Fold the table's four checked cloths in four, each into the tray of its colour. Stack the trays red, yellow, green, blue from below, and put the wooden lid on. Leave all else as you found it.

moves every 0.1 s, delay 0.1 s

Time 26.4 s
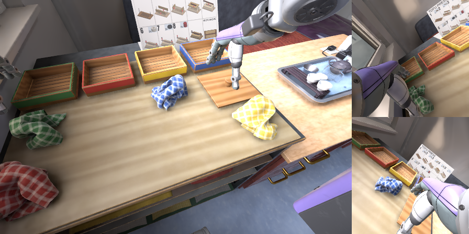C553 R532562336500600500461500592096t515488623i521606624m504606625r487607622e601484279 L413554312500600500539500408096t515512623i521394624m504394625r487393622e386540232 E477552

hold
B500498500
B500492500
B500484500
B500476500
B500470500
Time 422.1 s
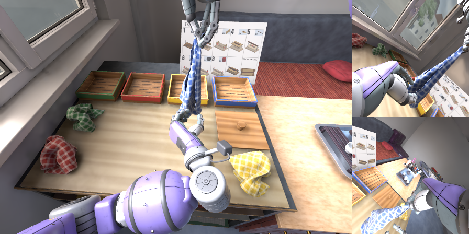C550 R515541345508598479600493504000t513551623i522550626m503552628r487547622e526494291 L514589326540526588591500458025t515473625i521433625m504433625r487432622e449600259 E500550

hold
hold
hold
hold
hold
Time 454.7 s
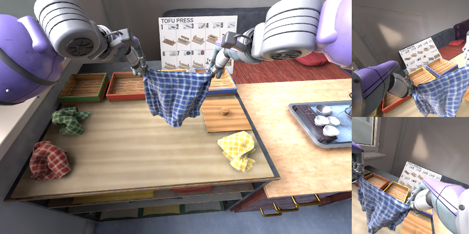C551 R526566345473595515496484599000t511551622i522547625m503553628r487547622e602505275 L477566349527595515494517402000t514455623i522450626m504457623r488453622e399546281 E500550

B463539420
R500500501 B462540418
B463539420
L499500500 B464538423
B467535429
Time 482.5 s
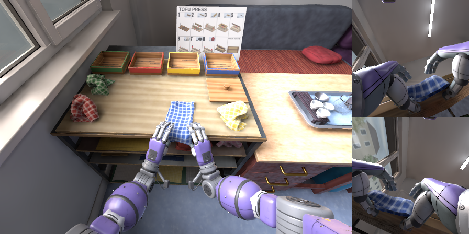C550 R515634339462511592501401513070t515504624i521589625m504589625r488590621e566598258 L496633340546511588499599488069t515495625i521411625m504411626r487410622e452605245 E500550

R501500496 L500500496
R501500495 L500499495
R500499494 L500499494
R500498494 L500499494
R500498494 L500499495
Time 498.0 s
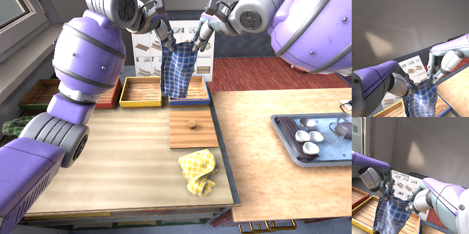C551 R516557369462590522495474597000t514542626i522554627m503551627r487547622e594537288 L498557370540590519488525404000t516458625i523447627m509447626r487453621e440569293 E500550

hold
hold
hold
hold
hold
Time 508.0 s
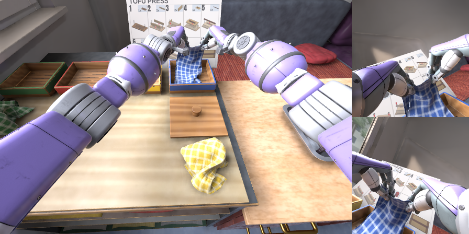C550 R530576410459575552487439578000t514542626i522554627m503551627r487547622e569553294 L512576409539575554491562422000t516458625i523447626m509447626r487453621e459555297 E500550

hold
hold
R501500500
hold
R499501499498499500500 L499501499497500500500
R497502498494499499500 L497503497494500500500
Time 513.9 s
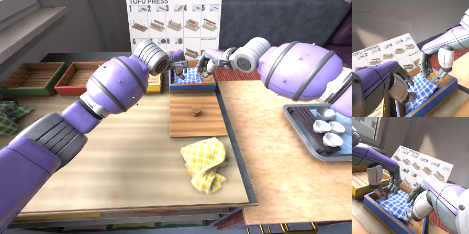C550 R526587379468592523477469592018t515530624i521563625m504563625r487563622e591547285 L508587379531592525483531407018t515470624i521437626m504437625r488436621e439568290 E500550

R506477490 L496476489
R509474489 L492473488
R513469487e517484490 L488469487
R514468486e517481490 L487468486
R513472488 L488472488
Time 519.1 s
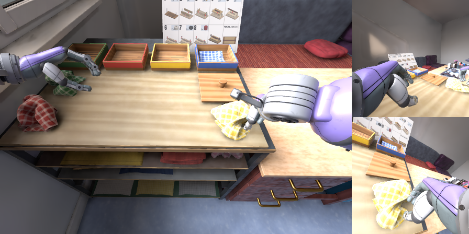C550 R558595323495600504556500583028t515526624i521568625m504568625r487568621e613542264 L442564338570571505464541416034t515478624i521429626m504428625r488428621e386563247 E500550

R500503500500501500500
hold
hold
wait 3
L501500501
hold
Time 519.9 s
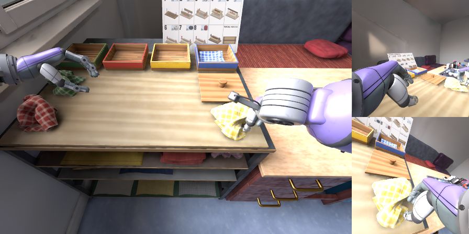C550 R558596323496600503557500582028t515526624i521568625m504568625r487568621e612543265 L442565337570571504463541416034t515478624i521429626m504428625r488428621e386563247 E500550

hold
hold
R500501500
R500503500
R500505500e500498501
R500506500
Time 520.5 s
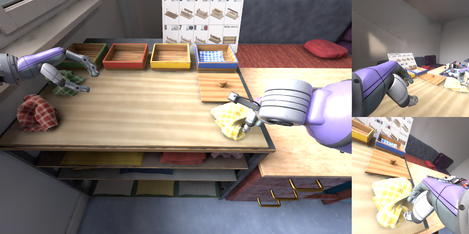C550 R558597323496600503557500582028t515526624i521568625m504568625r487568621e612544265 L442565337570571504463541416034t515478624i521429626m504428625r488428621e386564247 E500550

R500506500
R500506500
R500506500
R500507500
R500507500
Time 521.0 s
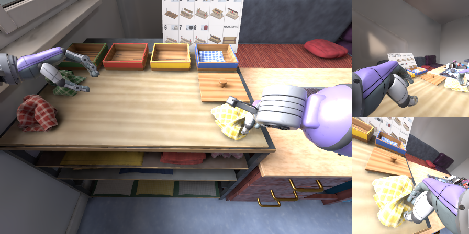C550 R558600323496600503558500582028t515526624i521568625m504568625r487568621e612544265 L442564337570571504463541416034t515478624i521429626m504428625r488428621e386564247 E500550

R500506500
R500506500
R500506500
R500506500
R500500500
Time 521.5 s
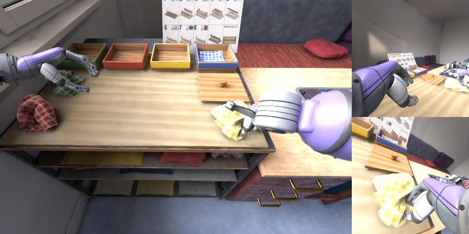C550 R558603323496600503557500582028t515525624i521568625m504568625r487568621e612545265 L442564337570571504463541416034t515478624i521429626m504428625r488428621e386564247 E500550

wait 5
Rt501501500
hold
R500502500
hold
R500503500
Rt500504500i500496500m500496500r500496500
hold
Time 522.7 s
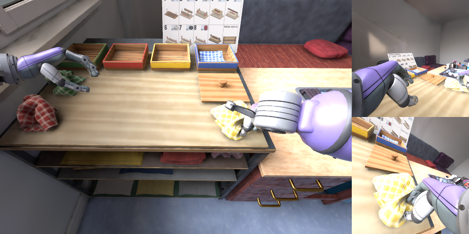C550 R558603323496600503557500582027t515526624i521567625m504568625r487568621e612545265 L442564337570571504463541416034t515478624i521429626m504428625r488428621e386564247 E500550

Ri500496500m500496500
Rt500504500i500495500m500496500r500496500
R501502500t500504500m500496500r500496500
Ri500495500m500496500r500496500
Rt500504500i500495500m500496500r500496500
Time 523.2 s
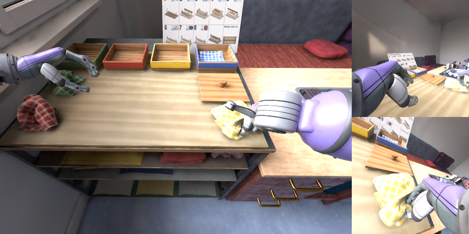C550 R558603323495600503557500582017t515530624i521561625m504562625r487562621e612545265 L442564337570571504463541416034t515478624i521429626m504428625r488428621e386564247 E500550

Rt500504500i500495500m500496500r500496500
R500503500t500504500i500495500m500496500r500496500
Rt500504500i500495500m500496500r500496500
Rt500505500i500495500m500496500r500496500
R501502500t500505500i500494499m500495500r500496500
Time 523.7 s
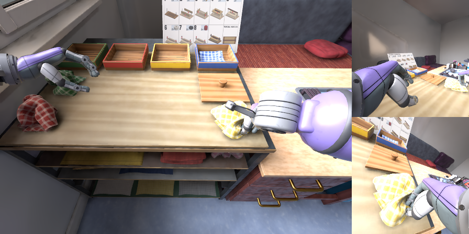C550 R558603323495600503557500582006t515534624i521554626m504556625r487556621e612545265 L442564337570571504463541416034t515478624i521429626m504428625r488428621e386564247 E500550

Rt500506500i500494499m500495500r500495500
Rt500501500m500495500r500495500
Rm500494499r500495500
Rt500505499i500498499m500498499r500496500
Rt502522493i498489496m500495497
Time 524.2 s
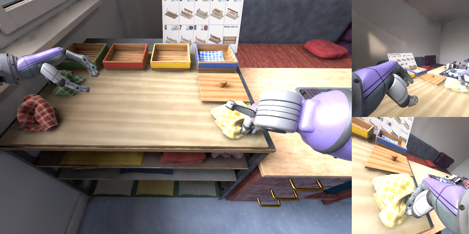C550 R558603323495600503557500582001t515535625i521550626m504551626r487550621e612545265 L442564337570571504463541416034t515478624i521429626m504428625r488428621e386564247 E500550

Rt504537483i497481491m501491495
Rt506544474i497474486m501488492
Ri497473486m501488493
hold
Rt506540476
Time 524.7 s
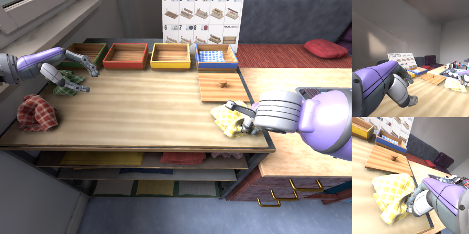C550 R558603323495600504557500582000t514541624i522550626m507550624r487547621e612545265 L442564337570571504463541416034t515478624i521429626m504428625r488428621e386564247 E500550

Rm498489494
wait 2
Rt506540476
hold
R500500500
R499497500
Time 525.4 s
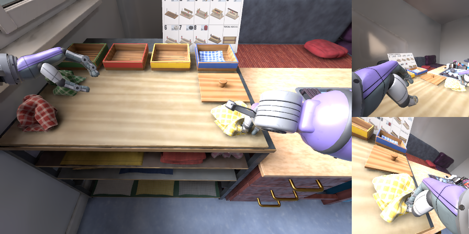C550 R558603323495600504558500582000t515541624i522550626m508549624r487547621e612545265 L442564337570571504463541416034t515478624i521429626m504428625r488428621e386564247 E500550

R499492500
R499486501
R499483501
R498483502
R499484501
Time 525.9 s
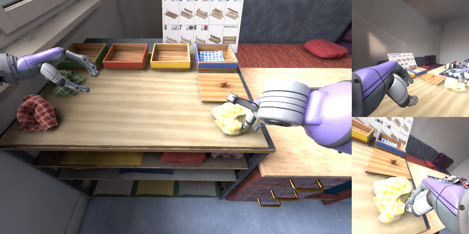C550 R558597323496600503558500582000t515541624i522550626m508549624r487547621e612544265 L442564337570571504463541416034t515478624i521429626m504428625r488428621e386564247 E500550

R498483502
R499482501
R498483501
R499485501
R499489501
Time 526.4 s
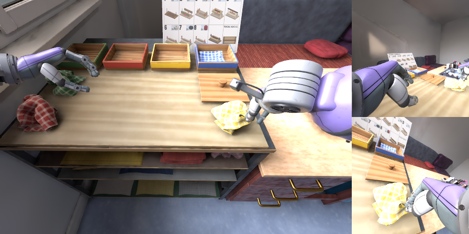C550 R557588324496600503558500582000t515541624i522550626m508549624r487547621e612541266 L442564337570571504463541416034t515478624i521429626m504428625r488428621e386563247 E500550

R500494501
R500497501
R500499500
hold
hold
R499496500500499500500
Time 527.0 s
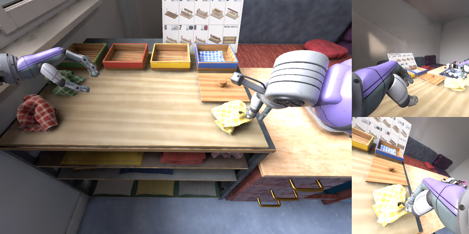C550 R557586324496600503558500582000t515541624i522550626m508549624r487547621e612540267 L442564337570571504463541416034t515478624i521429626m504428625r488428621e386564247 E500550

R499489501500497500500e501492500
R498479502501495500500e503487499
R496470502502493500500
R493465503503491500500
R493466504503491500500
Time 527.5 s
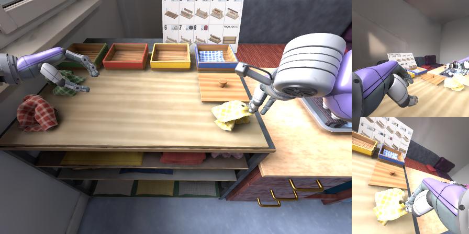C550 R556578325495600505552499585000t515541624i522550626m508549624r487547621e612536267 L442564337570571504463541416034t515478624i521429626m504428625r488428621e386564247 E500550

R492466504502491500500t506541475m497489494
R490467504502491500500
R489467505503491500500
R488469505503491500500e495487506
R488469506503492500500e494486507
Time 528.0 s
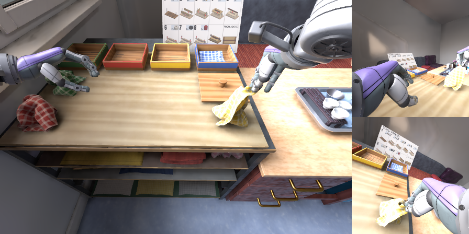C550 R551560327494599508538494592000t515541624i522550626m508549624r487547621e612530268 L442564337570571504463541416034t515478624i521429626m504428625r488428621e386563247 E500550

R487470506502492500500e493486508
R486470506502493500500
R485471506503493501500
R482470507503493501500
R480470507502494501500
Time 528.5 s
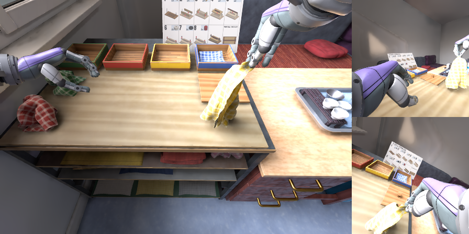C550 R545546330493599511526491596000t515541624i522550626m508549624r487547621e608523273 L442565337570571504463541416034t515478624i521429626m504428625r488428621e386564247 E500550

R478470508502494501500
R477472509503494501500
R477474509503494501500
R476477509503494501500e484486511
R474478509503494502500
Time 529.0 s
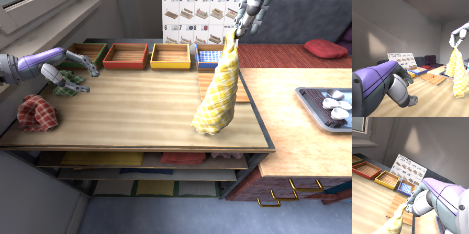C550 R533530335490598515514486598000t515541624i522550625m508549624r487547621e600517281 L442565337570571504463541416034t515478624i521429626m504428625r488428621e386564247 E500550

R474481509502494501500
R473484510502494501500
R473487510501495502500
R472489511501496502500
R470490512500496502500
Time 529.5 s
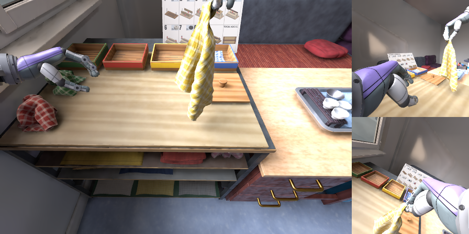C550 R519520340486598517504483599000t515541624i522549625m508549624r487547621e589511287 L442564337570571504463541416034t515478624i521429626m504428625r488428621e386563247 E500550

R468491512500497501500
R467492512500497502500
R471495511501497501500e478492507
R477497509501497501500e482493505
R487498505e490498503
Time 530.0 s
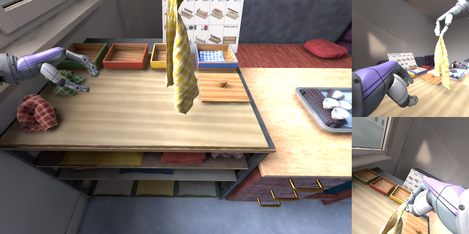C550 R503516346483597516499484599000t514541624i522549625m508549624r487547621e576508293 L442564337570571504463541416034t515478624i521429626m504428625r488428621e386563247 E500550

R494499502
hold
hold
hold
hold
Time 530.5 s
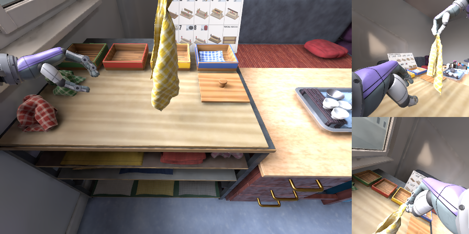C550 R499516347482597516498483599000t514541624i522549625m508549624r487547621e573507294 L442565337570571504463541416034t515478624i521429626m504428625r488428621e386564247 E500550

hold
hold
hold
hold
hold
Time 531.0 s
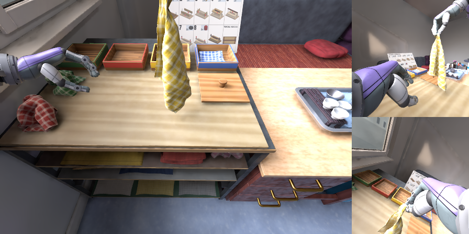C550 R499516347482597516498483599000t514541624i522549625m508549624r487547621e573507294 L442565337570571504463541416034t515478624i521429626m504428625r488428621e386564247 E500550

hold
hold
hold
hold
hold
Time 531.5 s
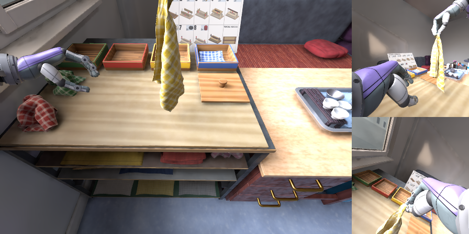C550 R499516347482597516498483599000t514541624i522549625m508549624r487547621e573507294 L442565337570571504463541416034t515478624i521429626m504428625r488428621e386564247 E500550

hold
hold
hold
hold
hold
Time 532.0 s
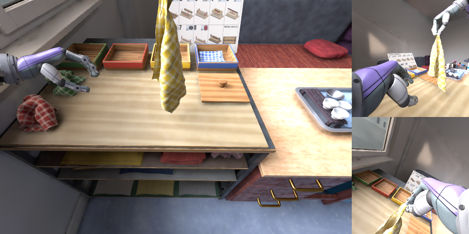C550 R499516347482597516498483599000t514541624i522549625m508549624r487547621e573507294 L442565337570571504463541416034t515478624i521429626m504428625r488428621e386564247 E500550

hold
hold
hold
hold
hold
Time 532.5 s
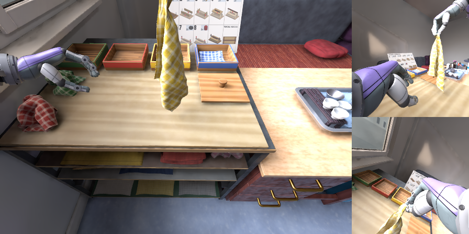C550 R499516347482597516498483599000t514541624i522549625m508549624r487547621e573507294 L442565337570571504463541416034t515478624i521429626m504428625r488428621e386564247 E500550

hold
hold
hold
hold
hold
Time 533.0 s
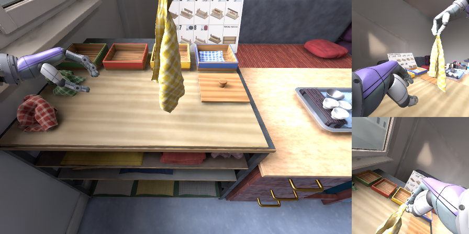C550 R499516347482597516498483599000t514541624i522549625m508549624r487547621e573507294 L442565337570571504463541416034t515478624i521429626m504428625r488428621e386564247 E500550

hold
hold
hold
hold
hold
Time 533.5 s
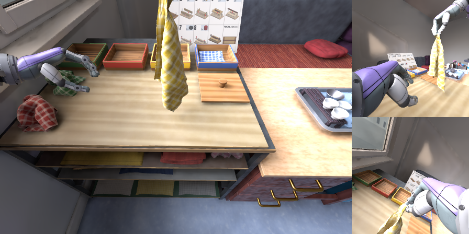C550 R499516347482597516498483599000t514541624i522549625m508549624r487547621e573507294 L442565337570571504463541416034t515478624i521429626m504428625r488428621e386564247 E500550

hold
hold
hold
hold
hold
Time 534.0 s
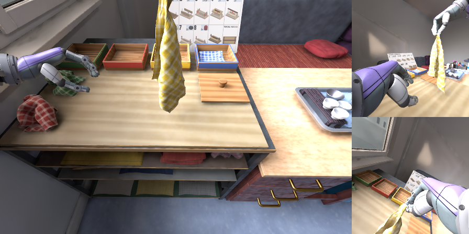C550 R499516347482597516498483599000t514541624i522549625m508549624r487547621e573507294 L442565337570571504463541416034t515478624i521429626m504428625r488428621e386564247 E500550

hold
hold
hold
hold
hold
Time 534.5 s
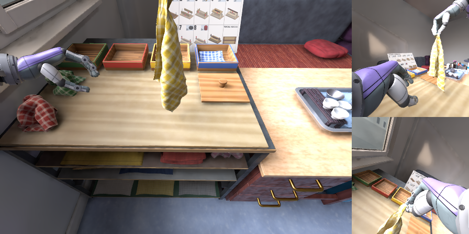C550 R499516347482597516498483599000t514541624i522549625m508549624r487547621e573507294 L442565337570571504463541416034t515478624i521429626m504428625r488428621e386564247 E500550

hold
hold
hold
R500500500500498500500 L501500500499500499500i500499500m500499500
R500500500500495500500 L503500499498499498500
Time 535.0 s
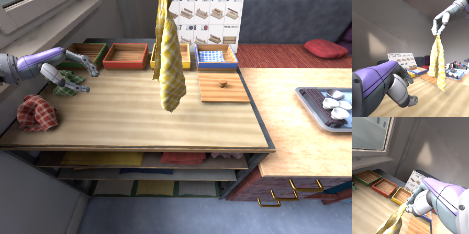C550 R499516347482597516498483599000t514541624i522549625m508549624r487547621e573507294 L442565337570571504463541416034t515478624i521429626m504428625r488428621e386564247 E500550

R501500501500492499500 L505501499497498497500
R501500501501489498500 L507501498497498496500
R500500501501488499500 L508501498496498495500
R500500500501488499500 L507501498496498495500
R500500500500489499500 L507501498496498496500
